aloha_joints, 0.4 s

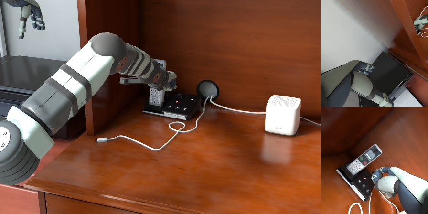R joints 126 22 17 71 9 2 -24, 731 -293 94, 35 -1 -94, 94 -4 35, 0, tips 27 66 79, 24 93 102, 5 34 54, -8 31 49. L joints 152 -1 49 67 61 -39 -21, 555 40 312, 0 0 -100, -100 0 0, 81, tips 13 10 103, 18 -89 104, 3 -89 105, -11 -90 102. Torso joints 564. Camera -675 -828 706, 85 34 -40, 36 -93 -1
[2.660, -0.021, 0.857, 1.164, 1.059, -0.680, -0.369, 1.00, 0.013, 0.010, 0.103, 0.018, -0.089, 0.104, 0.003, -0.089, 0.105, -0.011, -0.090, 0.102, 2.194, 0.379, 0.292, 1.232, 0.165, 0.030, -0.425, 0.00, 0.027, 0.066, 0.079, 0.024, 0.093, 0.102, 0.005, 0.034, 0.054, -0.008, 0.031, 0.049, 0.564]

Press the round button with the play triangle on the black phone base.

[2.661, -0.020, 0.858, 1.167, 1.060, -0.679, -0.368, 1.00, 0.013, 0.010, 0.103, 0.018, -0.089, 0.104, 0.003, -0.089, 0.105, -0.011, -0.090, 0.102, 2.041, 0.365, 0.293, 1.157, 0.108, 0.099, -0.419, 0.00, 0.028, 0.066, 0.079, 0.024, 0.092, 0.102, 0.005, 0.034, 0.054, -0.008, 0.031, 0.049, 0.564]
